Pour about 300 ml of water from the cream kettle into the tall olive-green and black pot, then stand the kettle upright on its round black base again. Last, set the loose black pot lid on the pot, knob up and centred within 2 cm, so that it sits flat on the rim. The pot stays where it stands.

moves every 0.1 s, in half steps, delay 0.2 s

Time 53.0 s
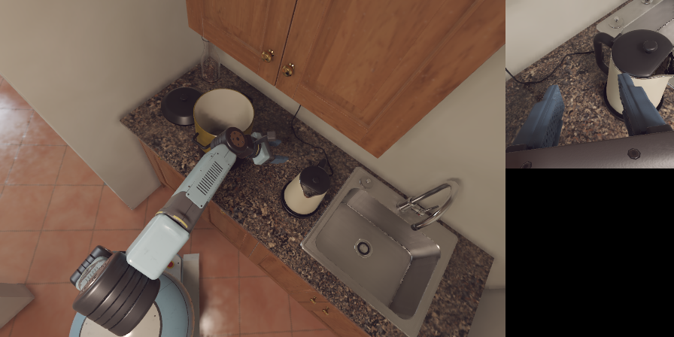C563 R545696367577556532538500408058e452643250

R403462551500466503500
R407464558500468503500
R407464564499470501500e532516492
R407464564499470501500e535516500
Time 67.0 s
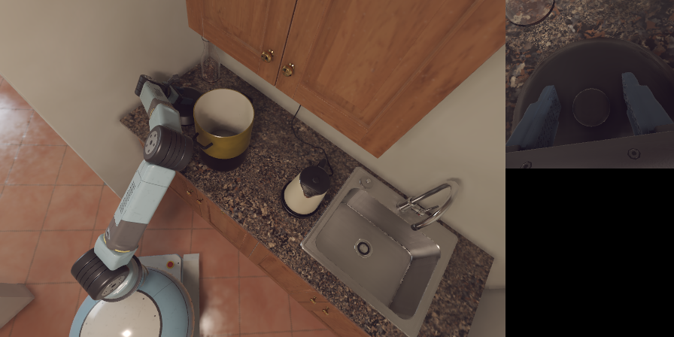C563 R452762473557569545562500422066e459678352

hold
hold
hold
hold
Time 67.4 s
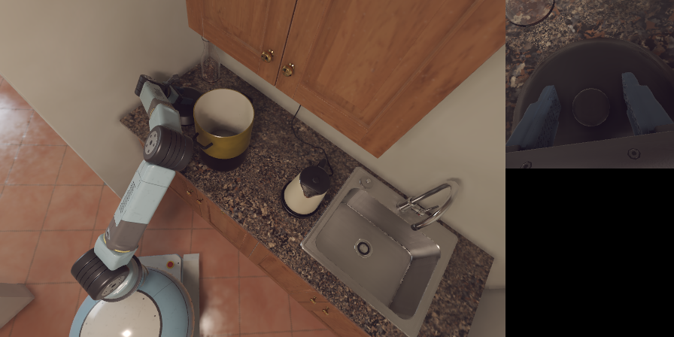C563 R452762473557569545562500422066e459678352

hold
hold
hold
hold
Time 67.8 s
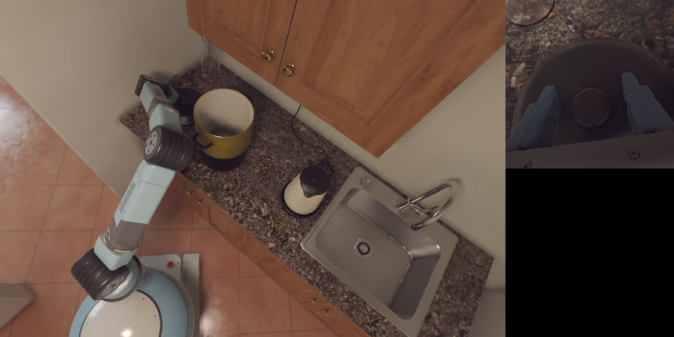C563 R452762473557569545562500422066e459678352

hold
hold
hold
hold
